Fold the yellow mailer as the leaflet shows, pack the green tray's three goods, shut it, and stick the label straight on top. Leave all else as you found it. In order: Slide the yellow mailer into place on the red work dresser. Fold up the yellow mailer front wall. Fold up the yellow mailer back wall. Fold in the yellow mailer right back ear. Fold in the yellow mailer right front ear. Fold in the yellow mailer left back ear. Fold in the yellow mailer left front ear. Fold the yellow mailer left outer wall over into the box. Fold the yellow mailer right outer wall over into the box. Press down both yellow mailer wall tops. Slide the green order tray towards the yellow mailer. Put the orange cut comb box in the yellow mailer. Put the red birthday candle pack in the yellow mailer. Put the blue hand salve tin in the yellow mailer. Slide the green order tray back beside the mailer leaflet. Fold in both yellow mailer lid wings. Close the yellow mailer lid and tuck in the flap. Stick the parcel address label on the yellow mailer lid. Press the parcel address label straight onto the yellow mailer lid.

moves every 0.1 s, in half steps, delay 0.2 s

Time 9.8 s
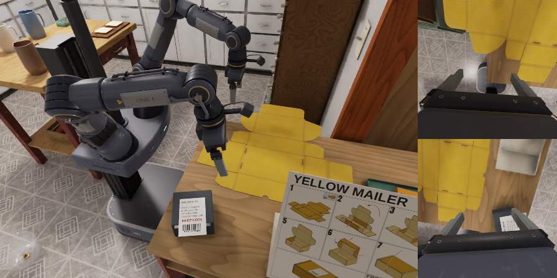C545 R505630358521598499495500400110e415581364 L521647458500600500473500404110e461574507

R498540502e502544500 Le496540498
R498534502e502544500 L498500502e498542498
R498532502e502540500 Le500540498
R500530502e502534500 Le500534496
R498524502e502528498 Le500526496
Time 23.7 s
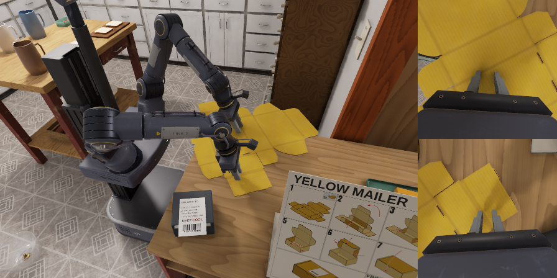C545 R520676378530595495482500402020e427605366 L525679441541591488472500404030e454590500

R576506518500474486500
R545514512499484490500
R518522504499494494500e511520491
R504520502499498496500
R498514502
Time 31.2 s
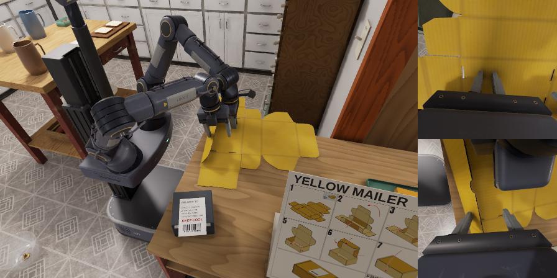C545 R503669421517598497596483480071e432602374 L520680448515599497480500402020e459592501

R459502507501500508500
R442500511502500512468
R434500514504500517500e483494492
R436500514504500517500e485496492
R448500512502500512500e489496495
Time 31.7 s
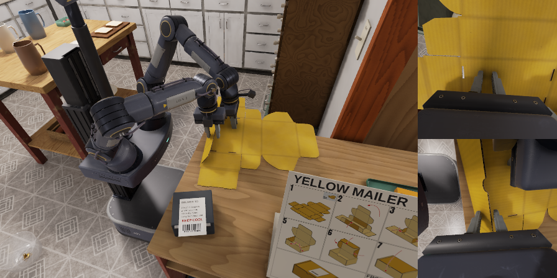C545 R495670422509600498598491480025e431602373 L520680448515599497480500402020e459592501

R465500508501500508500
R481500504
hold
R498498502
R500498502500500500475
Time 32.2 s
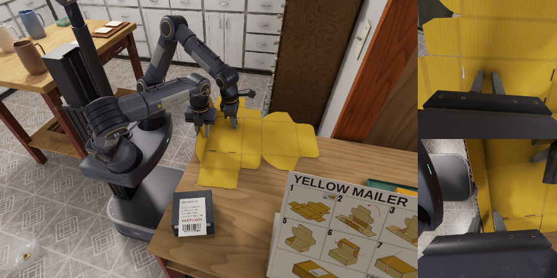C545 R486671424500600500598500480025e428601372 L520680448515599497480500402020e459592501

hold
hold
hold
hold
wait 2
R492500499500502504500
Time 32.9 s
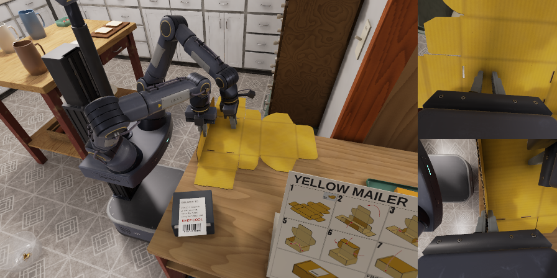C545 R486671425501600500598499481003e428601372 L519680448514599496479499402020e459592501

hold
R494500497
R494500497
L499510506
L500490518500490504500
L500464532495478509540
L506434545486462516500
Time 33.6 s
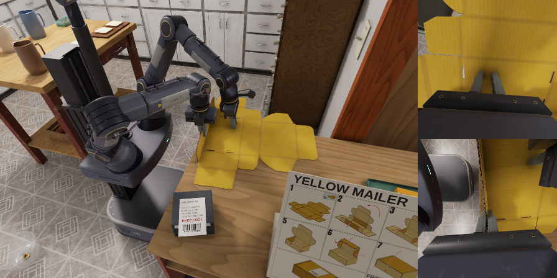C545 R486671425501600500598499481003e428601372 L519680448514599496479499402020e459592501

L511418558481448524500
L520424567476434533500
L524440564473428539500
L528444564470422545500
L527448562470424545500
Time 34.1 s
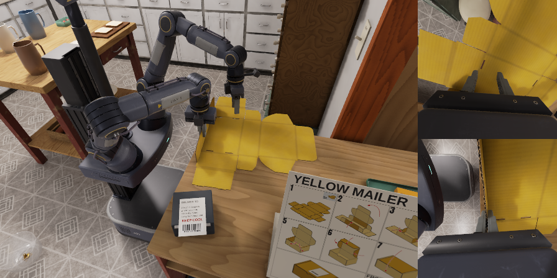C545 R486671424500600500598500480003e428601372 L521665460499599486518487403051e457591510

L525450560472426545500
L522456553476430547500
L513468542481434554500
R498498498500502500500 L504480533484438563500
R495492489500506500500 L494494517487446569500
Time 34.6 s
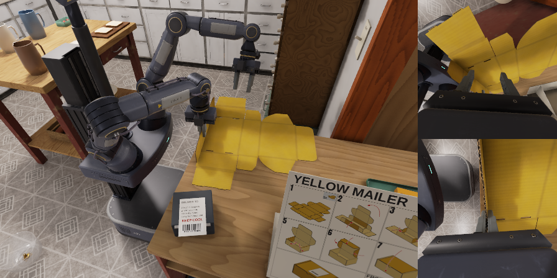C545 R486671424500600500598500480003e428601372 L528651476481587454581487442060e463594518

R490482483500510500500 L487504508489452575500
R478464481500510500500 L480510501488456579500
R467448488500510500500 L478512501490458581500
R454434500 L476512501490458583500
R446428509 L478512501490458581500
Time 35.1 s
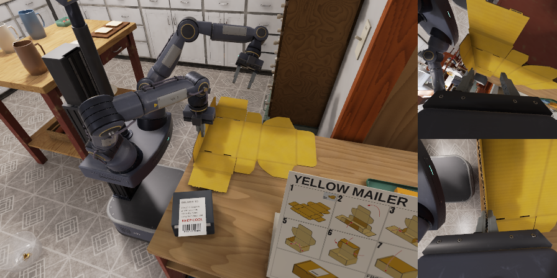C545 R484667422500600500597500475003e424599372 L527650480461561431590540485060e472602522

R444424515500500502500 L478512499490458581500
R441420517 L480512499490458581500
R441422517 L480512499490460579500
R441422517 L480512501491462575500
R441422517 L484510500492468562500
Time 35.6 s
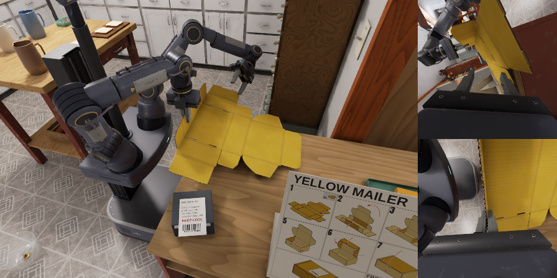C545 R471648424500600500596500472003e409592375 L522653481461521411539592505060e475606527

R446426515 L488506500495478540500
R456442511 L494502499498488520500
R471460506 L496500498
R486482502 L495498489500504500500
L491498479500508500500
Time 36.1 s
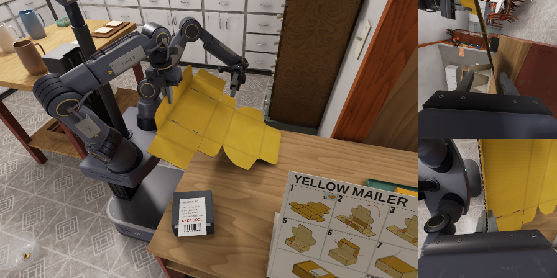C545 R457629428500600500596500472003e398588379 L519656481479500402492600502060e472604530

L483500462500510500500
L478500447500514500500
R498498500 L476498436498516500500
L474498432498518500500
L474498436498516500500
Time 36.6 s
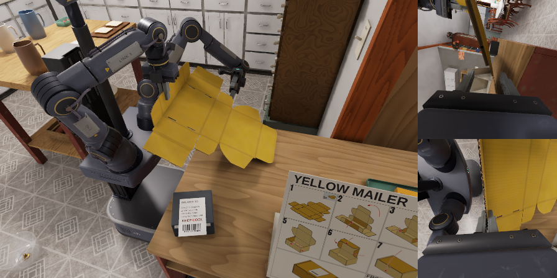C545 R455627428500600500596500472003e397587380 L516656473472500404491600502060e473604528

L475500440500516500500
L481500455500512500500
L488498470500508500460
L494498485500504500460
L497498496500500498460
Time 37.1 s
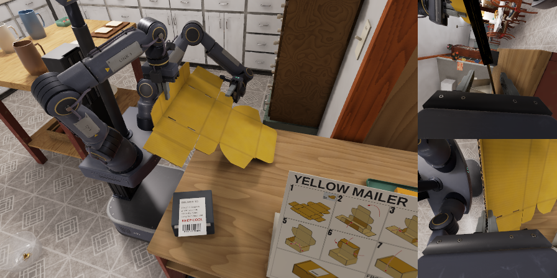C545 R456627428500600500596500472003e397587380 L511656458459499409491600502060e476605521

L498500500500500498460
L498498502500500500460
L498498502500500500472
hold
hold
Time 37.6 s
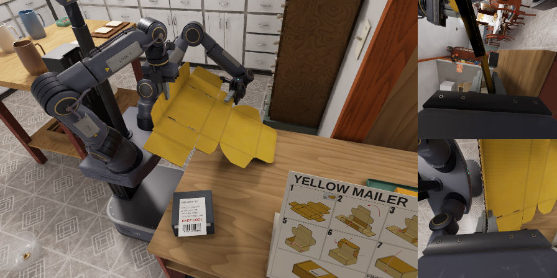C545 R456627428500600500596500472003e397587380 L510656456457499410492600503020e477606520

hold
hold
R498498500 L502500500
R502504498 L508500499497500490500
R511510495 L515500496493500477500
